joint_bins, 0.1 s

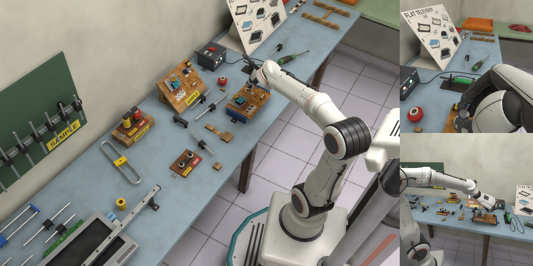R joints 51 -9 120 -49 38 91, 380 -477 130, 47 -20 -86, -41 -91 -1, 14, tips 22 48 176, 33 83 178, 6 83 178, -14 61 79, -31 59 72. Torso joints 270. Base. Camera 248 737 1257, 18 -60 -78, -96 -29 1

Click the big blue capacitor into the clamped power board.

130 131 131 121 122 138 1 127 128 128 128 128 128 128 128 128 128 128 128 128 128 128 128 128 128 128
